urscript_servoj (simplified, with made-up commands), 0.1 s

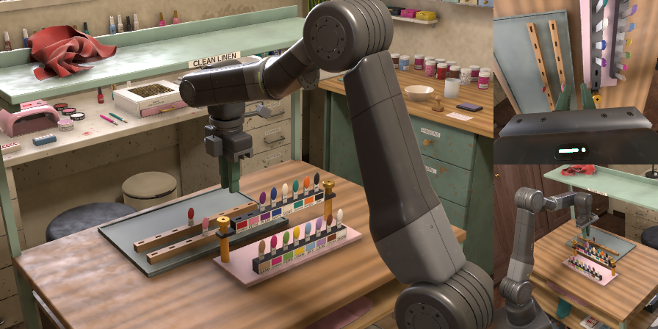R joints -26 34 72 0 75 100, 565 176 155, 0 0 -100, -96 -28 0, 19. Torso joints 406. Base. Camera -573 523 706, 87 -29 -39, -33 -94 -3
servoj([-0.4591, 0.5853, 1.2539, -0.0036, 1.3037, 1.7448])
rq_move(210)
set_torso([0.406])
set_base([0.000, 0.000, 0.0000])

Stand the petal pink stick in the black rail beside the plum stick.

servoj([-0.4908, 0.6740, 1.1888, -0.0026, 1.2773, 1.7737])
